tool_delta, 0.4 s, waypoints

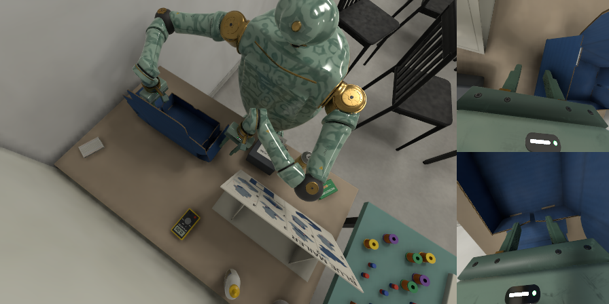R -259 813 528, -2 100 -3, -56 -3 -83, 51. L 48 811 321, -47 86 -21, -79 -30 53, 45. Base. Camera 897, 6 93 35, 100 -7 0

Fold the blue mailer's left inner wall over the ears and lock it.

R499498512502500499502 L499554495503499504501 B500500500
